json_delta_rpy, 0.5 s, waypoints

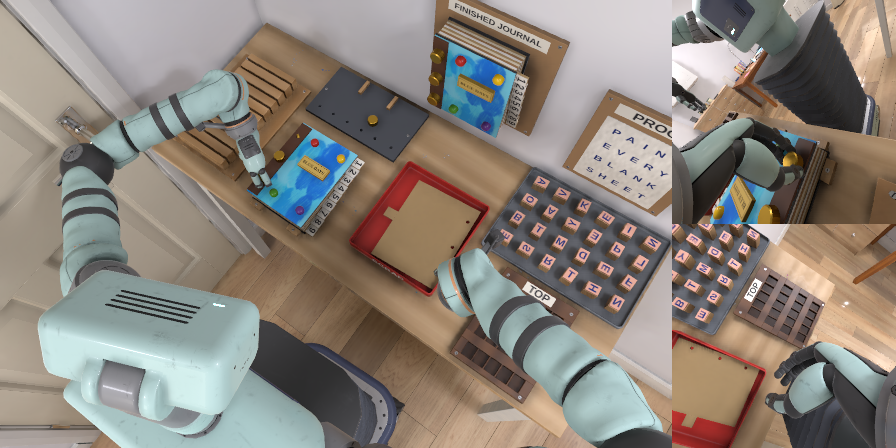R 394 -160 162, 29 64 -71, -28 -65 -71, 20, tips 13 23 104, 20 56 105, 5 56 105. L 423 284 60, 0 -1 -100, 52 85 -1, 15, tips 16 -25 104, 22 -54 106, 4 -51 104. Base. Camera 163 -223 1029, 24 29 -92, 54 -83 -12

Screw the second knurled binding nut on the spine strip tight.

{"right": {"position": {"x": -0.2, "y": 0.3, "z": 0.2}, "thumb": {"thumb_x": 0.0, "thumb_y": -0.8, "thumb_z": -0.1}, "index": {"index_x": 0.0, "index_y": -0.1, "index_z": 0.0}, "middle": {"middle_x": 0.0, "middle_y": 0.6, "middle_z": -0.2}}, "left": {"position": {"x": -1.3, "y": 0.1, "z": -1.3}, "rotation": {"roll": 0.1, "pitch": 0.2, "yaw": -0.2}, "grip": 0.23, "thumb": {"thumb_x": 1.2, "thumb_y": 2.4, "thumb_z": 0.1}, "index": {"index_x": -0.4, "index_y": -2.5, "index_z": -0.1}, "middle": {"middle_x": -0.4, "middle_y": -2.5, "middle_z": 0.1}}}
